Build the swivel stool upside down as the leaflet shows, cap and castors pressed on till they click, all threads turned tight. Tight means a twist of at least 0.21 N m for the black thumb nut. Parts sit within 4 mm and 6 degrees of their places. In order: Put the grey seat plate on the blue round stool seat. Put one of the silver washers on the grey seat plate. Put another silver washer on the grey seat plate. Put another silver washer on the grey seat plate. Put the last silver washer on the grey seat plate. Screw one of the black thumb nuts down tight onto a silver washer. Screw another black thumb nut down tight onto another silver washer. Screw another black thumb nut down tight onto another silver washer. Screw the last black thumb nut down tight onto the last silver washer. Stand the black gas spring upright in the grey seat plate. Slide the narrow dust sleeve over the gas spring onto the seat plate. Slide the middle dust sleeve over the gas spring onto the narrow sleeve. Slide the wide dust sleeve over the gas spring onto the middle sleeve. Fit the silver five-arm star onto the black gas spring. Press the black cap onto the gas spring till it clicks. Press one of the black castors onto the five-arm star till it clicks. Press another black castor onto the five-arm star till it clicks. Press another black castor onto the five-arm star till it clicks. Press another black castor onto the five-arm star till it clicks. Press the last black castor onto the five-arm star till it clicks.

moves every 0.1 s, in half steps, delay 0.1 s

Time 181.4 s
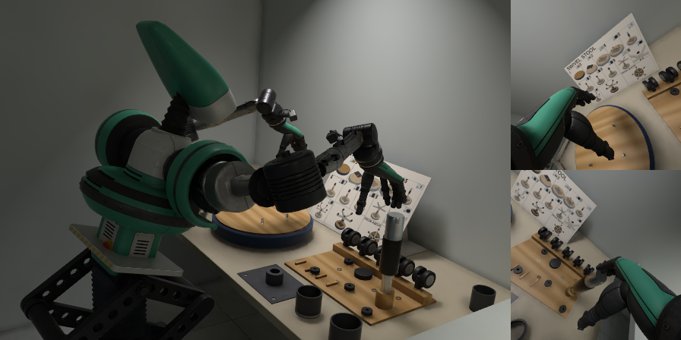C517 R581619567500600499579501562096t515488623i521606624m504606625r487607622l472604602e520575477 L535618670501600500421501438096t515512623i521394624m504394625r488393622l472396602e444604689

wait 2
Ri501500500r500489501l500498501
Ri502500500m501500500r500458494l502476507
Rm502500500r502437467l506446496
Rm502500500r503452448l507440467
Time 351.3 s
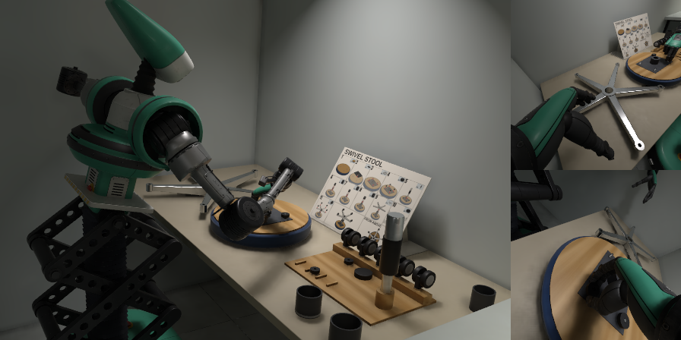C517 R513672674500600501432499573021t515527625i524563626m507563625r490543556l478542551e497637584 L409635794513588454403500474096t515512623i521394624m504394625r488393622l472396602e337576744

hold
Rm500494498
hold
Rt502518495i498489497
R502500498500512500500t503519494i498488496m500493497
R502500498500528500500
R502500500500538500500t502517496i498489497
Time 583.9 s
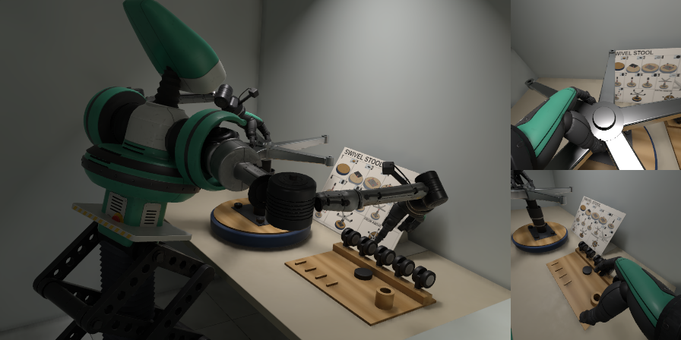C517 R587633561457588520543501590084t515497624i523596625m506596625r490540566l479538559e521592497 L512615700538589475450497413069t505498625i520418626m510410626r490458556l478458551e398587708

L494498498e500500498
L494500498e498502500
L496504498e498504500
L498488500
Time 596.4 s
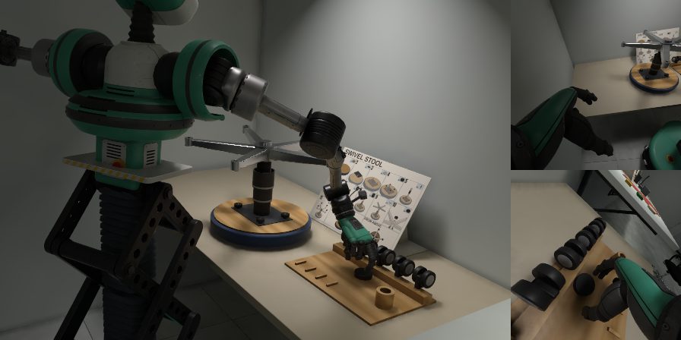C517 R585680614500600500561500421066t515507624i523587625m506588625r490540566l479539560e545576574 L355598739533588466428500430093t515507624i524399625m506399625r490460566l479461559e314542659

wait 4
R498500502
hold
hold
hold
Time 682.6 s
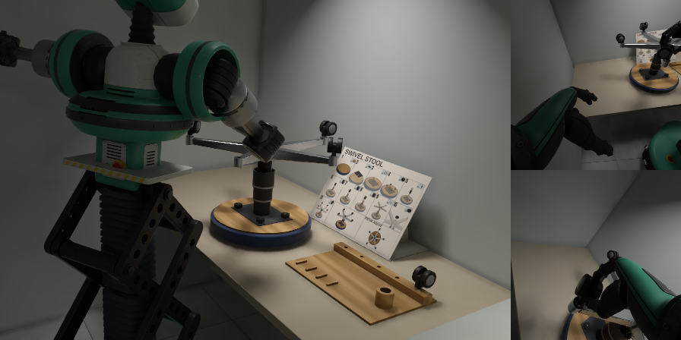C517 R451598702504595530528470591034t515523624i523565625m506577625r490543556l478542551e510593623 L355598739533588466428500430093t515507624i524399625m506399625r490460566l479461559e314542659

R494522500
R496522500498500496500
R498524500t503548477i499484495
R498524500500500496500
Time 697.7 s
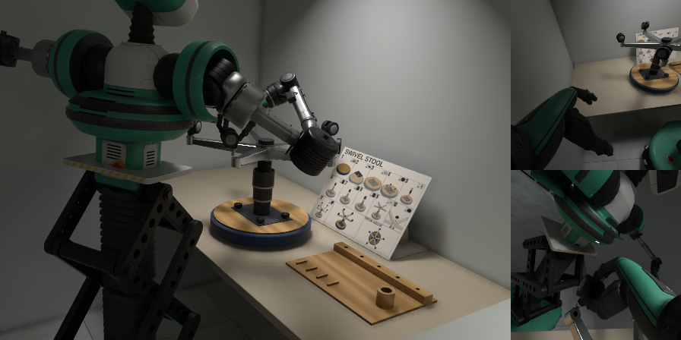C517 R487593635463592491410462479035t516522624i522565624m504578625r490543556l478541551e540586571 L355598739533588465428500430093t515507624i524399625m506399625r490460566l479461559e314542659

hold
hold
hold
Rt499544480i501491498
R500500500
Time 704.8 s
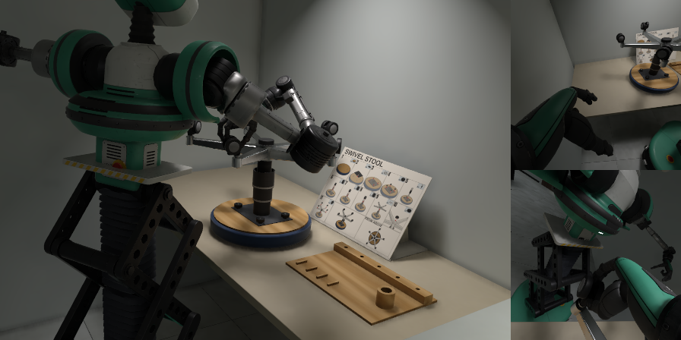C517 R489599637472595483407469481035t513522623i523564624m507579625r490543556l478541551e540585576 L355598739533588466428500430093t515507624i524399625m506399625r490460566l479461559e314542659

hold
R500502500
hold
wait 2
R500508498
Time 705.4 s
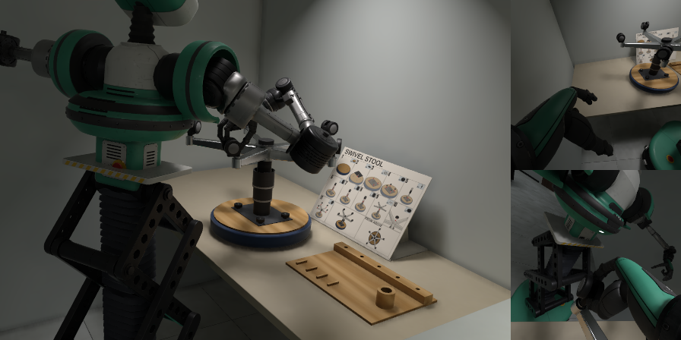C517 R489599637473595483407470481035t514522624i523565624m507579625r490543556l478541551e540586576 L355598739533588466428500430093t515507624i524399625m506399625r490460566l479461559e314542659

R498516496502500498500
R498520496504500498500
R500518498506500498500
R500516498i500492498
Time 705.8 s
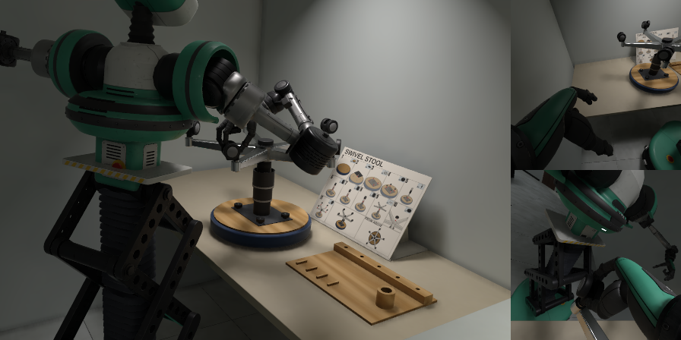C517 R488602636473595484406470481035t515523624i523565624m507579625r490543556l478541551e540586574 L355598739533588466428500430093t515507624i524399625m506399625r490460566l479461559e314542659

R500518498504500500500
R500518498504500498500
R502518498504502498500
R502516502
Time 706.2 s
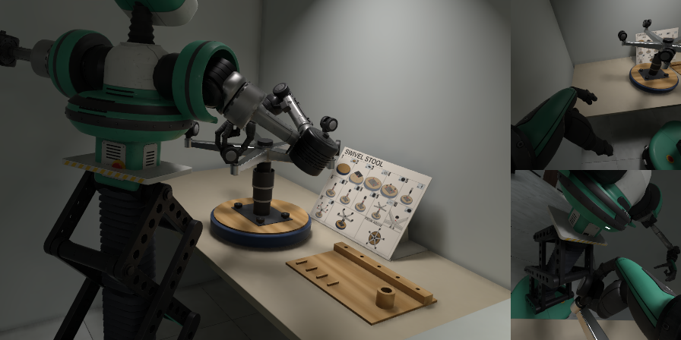C517 R488604635474596487406472480035t517524624i524567625m507580625r490543556l478541551e540586572 L355598739533588466428500430093t515507624i524399625m506399625r490460566l479461559e314542659

R504516506502500500500
R504516508t500541481i499489497
R504516506
Rt503542480i497481493m498470490
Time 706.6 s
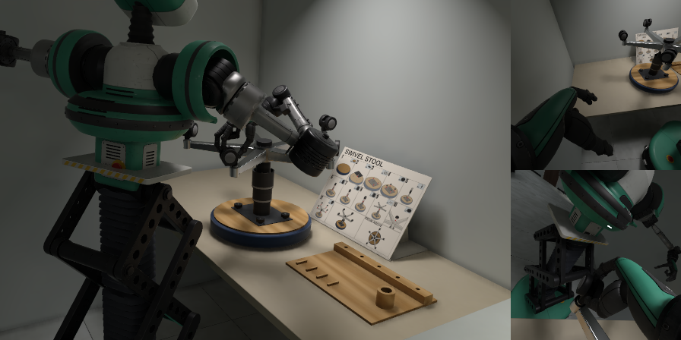C517 R488606634474596487406471479035t518525623i524568625m507581625r490543556l478541551e540586571 L355598739533588466428500430093t515507624i524399625m506399625r490460566l479461559e314542659

hold
hold
R504516508
R504518506t501540481m500468489
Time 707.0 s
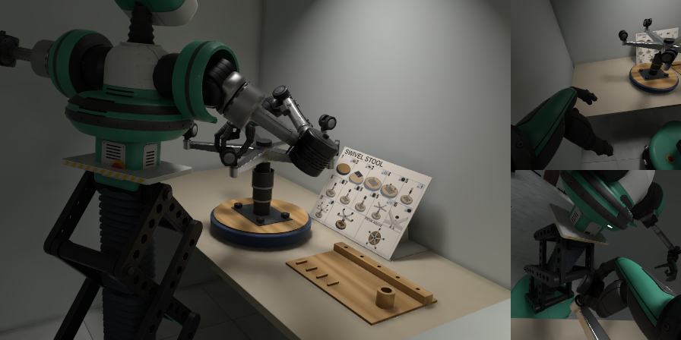C517 R488606634474596487406471479035t520526623i522569625m506582626r490543556l478541551e540586571 L355598739533588466428500430093t515507624i524399625m506399625r490460566l479461559e314542659

R504520506
R504522506
R504522506
R506524506
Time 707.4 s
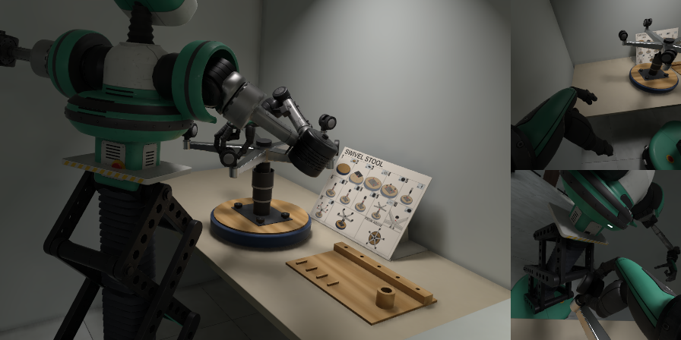C517 R487607634473595487407471479035t521527623i523570625m507582626r490543556l478541551e540586571 L355598739533588466428500430093t515507624i524399625m506399625r490460566l479461559e314542659

hold
hold
hold
R507490510498502496500
R511480517496502496500
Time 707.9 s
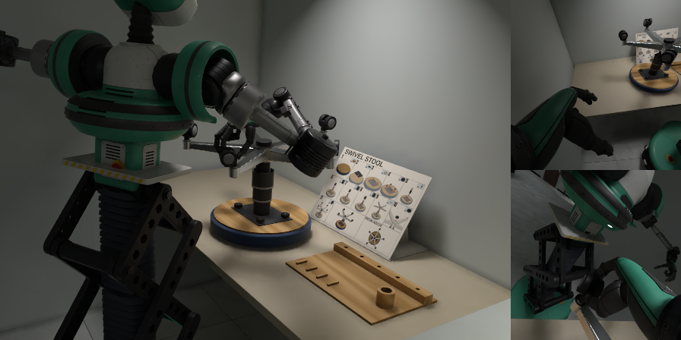C517 R488607634473595487407470479035t521527623i523570625m507583626r490543556l478541551e540586571 L355598739533588466428500430093t515507624i524399625m506399625r490460566l479461559e314542659

R511468521494500498500
R509462518494500498500
R505472510
Rt502542479i499482494m499471490
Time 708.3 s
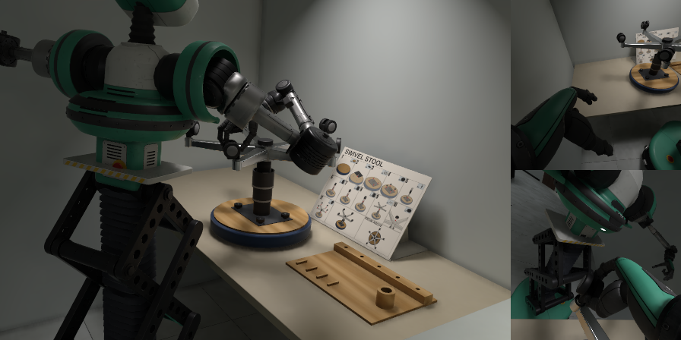C517 R490600638473595484406470481035t520525623i522568624m507581626r490543556l478541551e540586576 L355598739533588465428500430093t515507624i524399625m506399625r490460566l479461559e314543659

hold
hold
hold
hold
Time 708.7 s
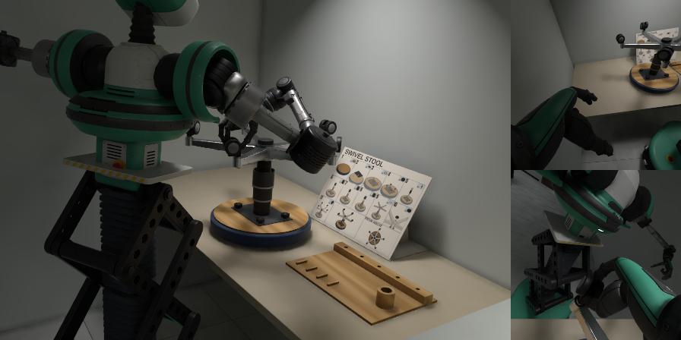C517 R490599638473595484406470481035t520524624i523567624m507580626r490543556l478541551e540586577 L355598739533588466428500430093t515507624i524399625m506399625r490460566l479461559e314542659

hold
R494496500
R488496503
R484498505
R486498505
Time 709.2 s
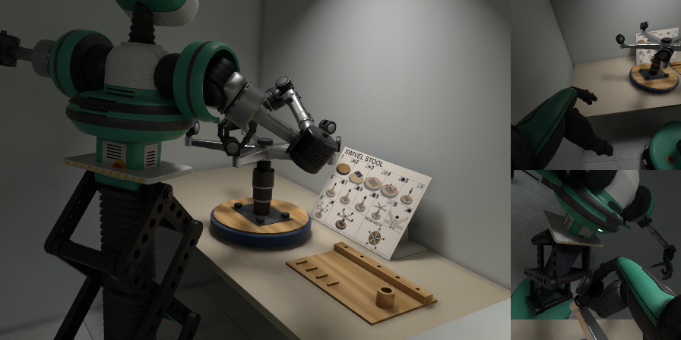C517 R489599639474595484406471481035t520524624i523567624m507580626r490543556l478541551e540586578 L355598739533588466428500430093t515507624i524399625m506399625r490460566l479461559e314542659

R490498503
hold
hold
hold
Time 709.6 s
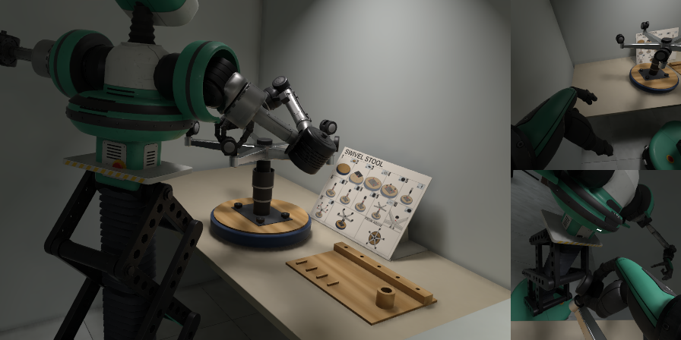C517 R487599639474595484406471481035t521524624i523567624m507580626r490543556l478541551e539587579 L355598739533588465428500430093t515507624i524399625m506399625r490460566l479461559e314542659

Rt500524493i499491498m499486497
R500500500t501500500i500501500m500499500
Rt500499500m500501500
R500498500t500499500i500502500m501501500
R500496500t499499499i500503500m500502499
R500494500t500498500i500504500m500503500
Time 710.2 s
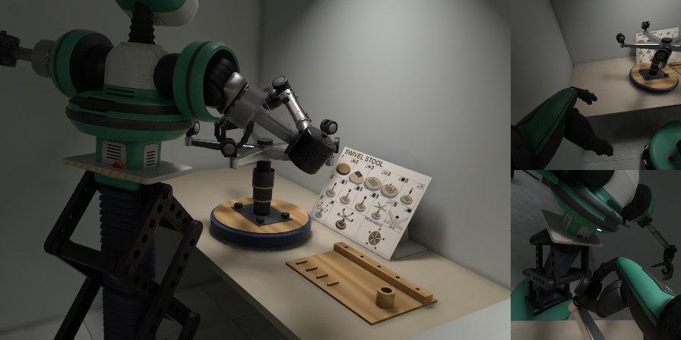C517 R487599639474595484406471481039t521521624i522569625m507581626r490543556l478541551e539587579 L355598739533588466428500430093t515507624i524399625m506399625r490460566l479461559e314542659

R500484500t498491500i501509501m500506500r500498504l500499502
R500470498t496492501i501510501m500504500r500499503l501498505
R500456494t495495500i501506500m500500499r500498507
R497446488t496499500m500497500l500499502e516472503
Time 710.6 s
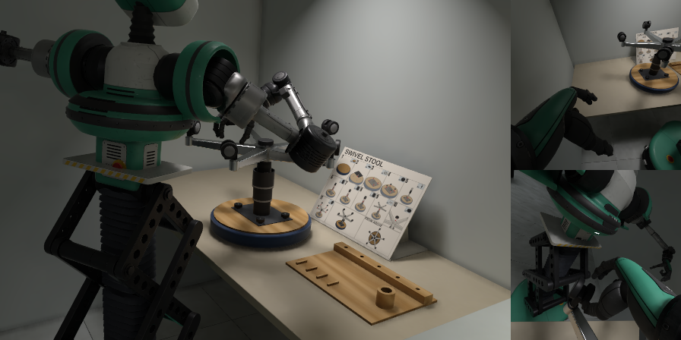C517 R487595639474595484406471481054t518514624i523579625m507586625r490542559l479540555e540586580 L355598739533588466428500430093t515507624i524399625m506399625r490460566l479461559e314542659

R494442468t498501500m500496500r500500503l500500502e525454483
R491442444m500496500r500500502l500499502e524454461
R488438423m500496500r500500502l501499502e519456443
R486436413l500500502e515452433
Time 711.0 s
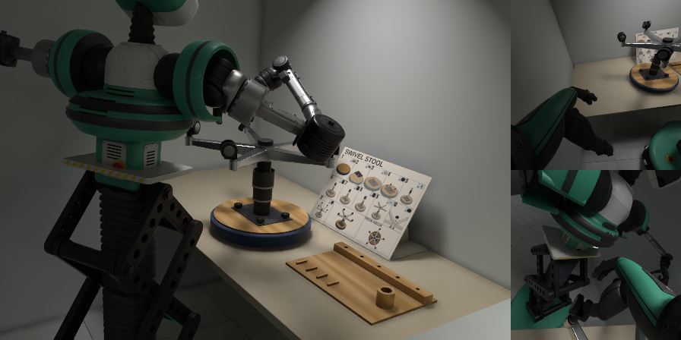C517 R486583631474595484406472481051t516514624i524579625m507581625r490541564l478539558e544578577 L355598739533588465428500430093t515507624i524399625m506399625r490460566l479461559e314542659

R486440419r500500501e513444431
R488450430r500500501e503458446
R491464450
R494478468496498502500
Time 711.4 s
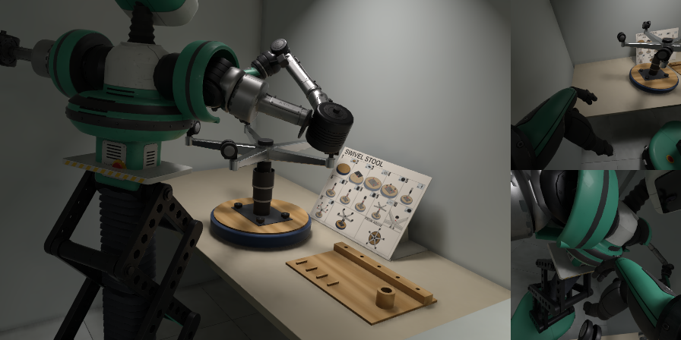C517 R483571615474595485406472481050t516514624i524579625m507579625r490541566l478539559e547568563 L355598739533588466428500430093t515507624i524399625m506399625r490460566l479461559e314542659

R499490486
hold
R500500500500500500500
hold
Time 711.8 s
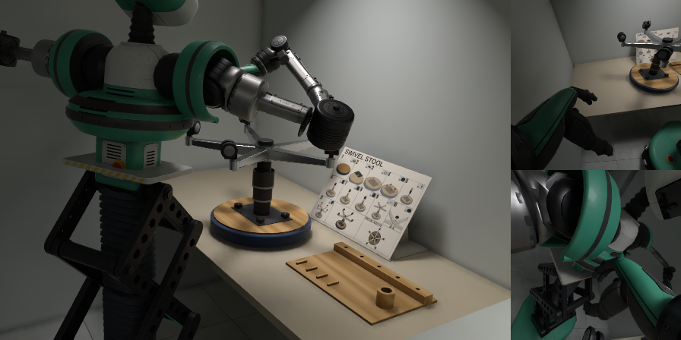C517 R483569612474595483406471481050t516514624i524579625m507579625r490541566l478539559e547566560 L355598739533588465428500430093t515507624i524399625m506399625r490460566l479461559e314542659

hold
hold
hold
hold
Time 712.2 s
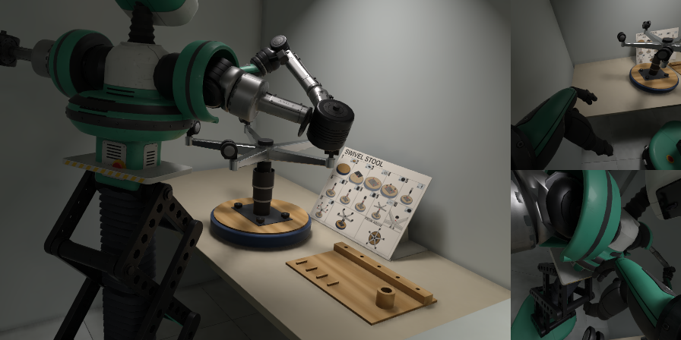C517 R483569612474595483406471481050t516514624i524579625m507579625r490541566l478539559e547566560 L355598739533588466428500430093t515507624i524399625m506399625r490460566l479461559e314542659

hold
hold
hold
hold
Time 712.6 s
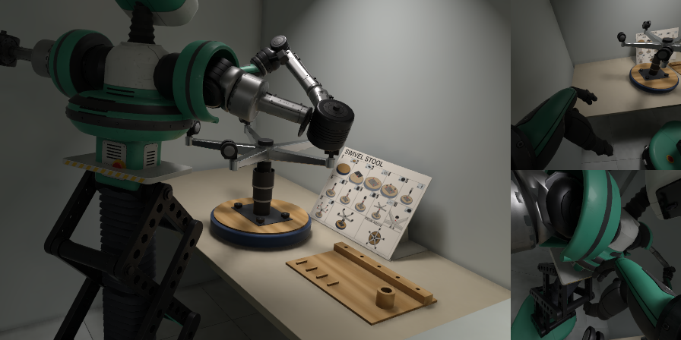C517 R483569612474595483406471481050t516514624i524579625m507579625r490541566l478539559e547566560 L355598739533588466428500430093t515507624i524399625m506399625r490460566l479461559e314542659

done
